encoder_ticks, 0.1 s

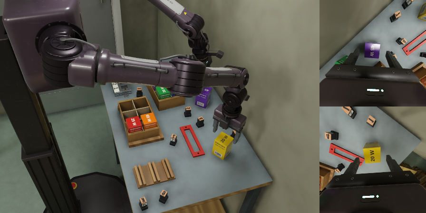R joints 81 17 -120 51 -58 13 -85, 598 -196 939, 0 0 -100, 56 -83 0, 80. L joints 85 14 -126 57 -39 13 -82, 635 103 955, 19 -19 -96, -71 -71 0, 80. Torso joints 917. Base. Camera 120 -866 1867, 21 68 -71, 96 -29 1
2974,2241,679,2623,1384,2197,1085,80,3016,2212,618,2702,1600,2193,1115,80,917,0,0,2048

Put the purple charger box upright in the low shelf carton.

2974,2241,679,2623,1384,2197,1085,80,2997,2201,611,2678,1616,2193,1114,80,917,0,0,2048
